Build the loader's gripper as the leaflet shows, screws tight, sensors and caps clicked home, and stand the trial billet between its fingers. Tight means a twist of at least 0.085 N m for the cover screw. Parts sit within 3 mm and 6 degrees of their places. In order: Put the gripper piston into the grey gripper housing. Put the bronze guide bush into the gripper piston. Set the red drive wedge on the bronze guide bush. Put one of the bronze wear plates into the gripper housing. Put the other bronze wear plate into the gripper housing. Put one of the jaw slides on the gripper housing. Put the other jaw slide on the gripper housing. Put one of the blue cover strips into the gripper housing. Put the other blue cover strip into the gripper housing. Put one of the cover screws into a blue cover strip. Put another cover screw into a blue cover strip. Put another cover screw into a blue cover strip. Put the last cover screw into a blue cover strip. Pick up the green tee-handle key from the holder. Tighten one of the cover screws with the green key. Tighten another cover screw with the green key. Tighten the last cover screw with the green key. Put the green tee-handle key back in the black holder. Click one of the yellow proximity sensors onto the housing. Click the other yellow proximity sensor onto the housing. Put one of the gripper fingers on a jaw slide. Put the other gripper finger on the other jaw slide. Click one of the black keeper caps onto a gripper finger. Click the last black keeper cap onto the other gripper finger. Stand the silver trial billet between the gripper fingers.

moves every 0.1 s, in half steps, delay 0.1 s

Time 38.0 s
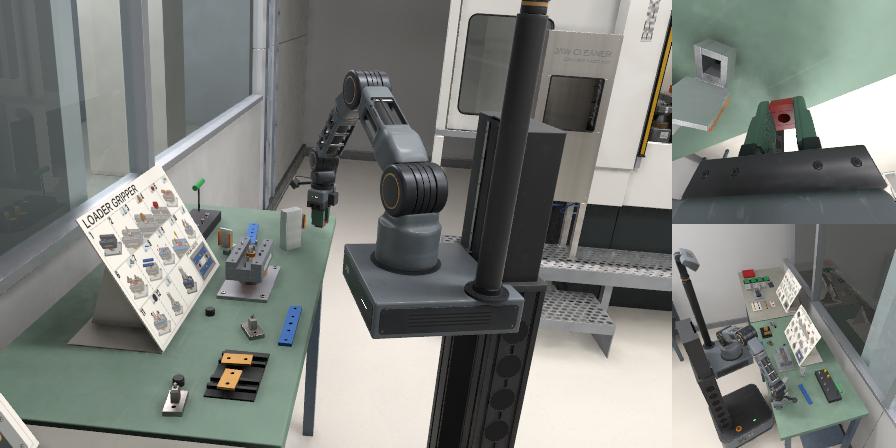C520 R497655672500600500536500593023e522545616

R498500500
hold
hold
hold
hold
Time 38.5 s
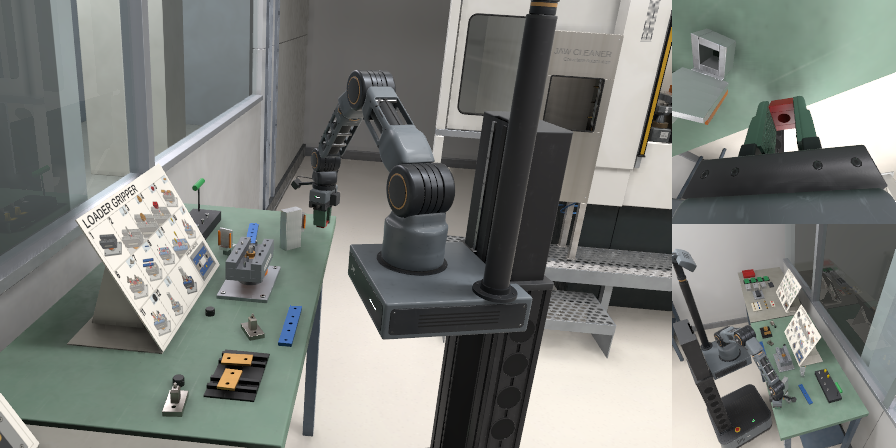C520 R498654672500600500536500593023e522545616

R500482500500502500500
R500462498500504500500
R497436492500514500500
R492418481500524500500
R480414456500532500500
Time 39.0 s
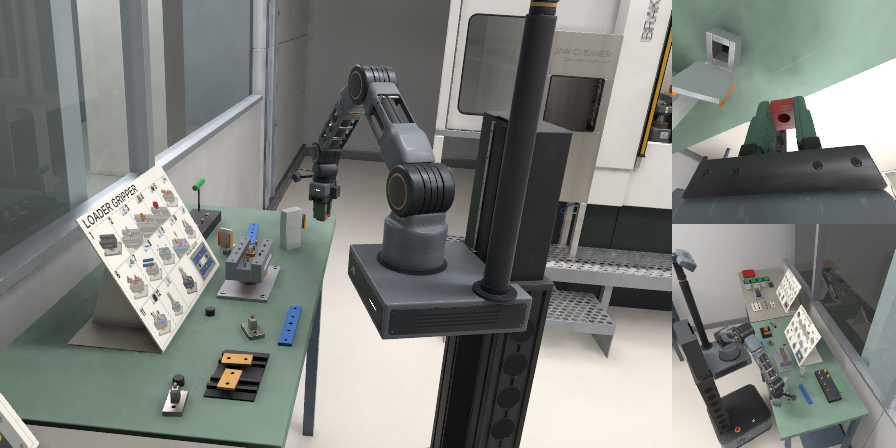C520 R497644671500600501543500590023e524537610

R470424430498538500500
R460442411498540500500
R455462400498540500500
R452478392500540500500
R452490390500540500500
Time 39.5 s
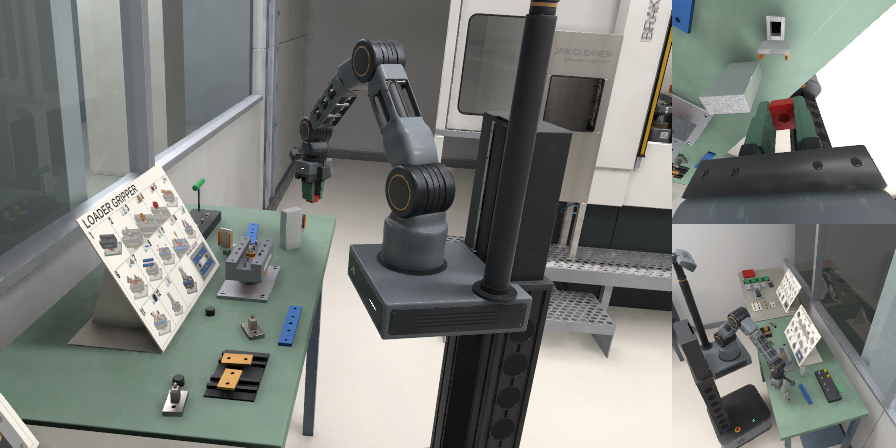C520 R487628650500600501572500570023e523523592

R452496392498540500500
R452500392498540500500
R450502390498540500500
R450502388498540500500
R450502390498540502500
